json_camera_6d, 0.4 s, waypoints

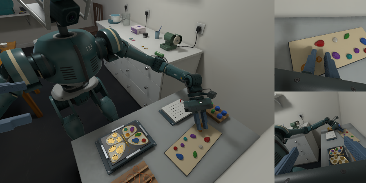R -260 21 306, 80 -22 56, 57 57 -59, 110. L 286 155 598, 15 98 -11, -98 14 -15, 20. Base. Camera 1339, 0 -77 -64
{"right": {"position": [-0.260, 0.021, 0.306], "rotation": [0.190, -0.792, -0.581, 0.570, 0.571, -0.591], "gripper": 0.110}, "left": {"position": [0.286, 0.155, 0.598], "rotation": [0.130, -0.126, -0.983, -0.979, 0.138, -0.147], "gripper": 0.020}, "base": [0.000, 0.000, 0.000]}

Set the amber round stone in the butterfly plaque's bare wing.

{"right": {"position": [-0.260, 0.021, 0.306], "rotation": [0.190, -0.791, -0.581, 0.570, 0.571, -0.591], "gripper": 0.110}, "left": {"position": [0.285, 0.165, 0.608], "rotation": [0.130, -0.125, -0.984, -0.980, 0.137, -0.147], "gripper": 0.020}, "base": [0.000, 0.000, 0.000]}
